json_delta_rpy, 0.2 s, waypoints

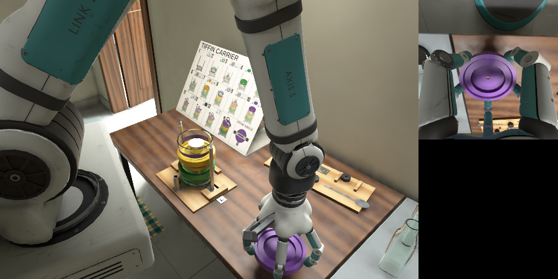R 425 -81 832, 0 0 -100, 65 76 0, 103, tips 0 -60 147, 56 -19 147, 35 47 147, -35 48 147, -56 -20 147. Base. Camera 132 -368 1384, 35 74 -57, 89 -45 -3

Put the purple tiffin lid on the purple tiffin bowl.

{"arm": {"position": {"x": -0.5, "y": 1.2, "z": 52.4}, "rotation": {"roll": 0.1, "pitch": 0.2, "yaw": 0.1}, "grip": 0.55, "thumb": {"thumb_x": 0.0, "thumb_y": 13.1, "thumb_z": -1.6}, "index": {"index_x": -24.8, "index_y": 9.0, "index_z": -4.1}, "middle": {"middle_x": -14.3, "middle_y": -19.6, "middle_z": -4.0}, "ring": {"ring_x": 15.2, "ring_y": -20.9, "ring_z": -4.1}, "little": {"little_x": 24.0, "little_y": 9.3, "little_z": -4.0}}}
